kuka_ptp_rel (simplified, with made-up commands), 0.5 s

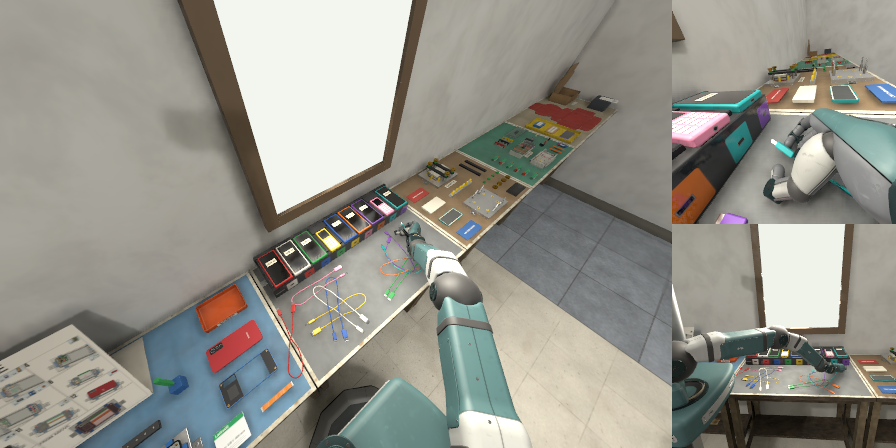R joints -42 86 50 -15 61, 642 572 -1, 5 75 -66, 100 -5 2, 18, tips 17 23 106, 18 68 107, 7 43 69. Torso joints 698. Base. Head 52 50. Camera -13 234 825, 40 51 -77, 79 -62 0

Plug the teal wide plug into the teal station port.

PTP_REL {A1 0.38, A2 -0.73, A3 1.86, A4 -1.13, A5 -0.18}
GRIP(16.1)
SET_thumb({thumb_x 0.2, thumb_y 2.4, thumb_z 0.0})
SET_middle({middle_x -0.7, middle_y 1.1, middle_z 4.8})
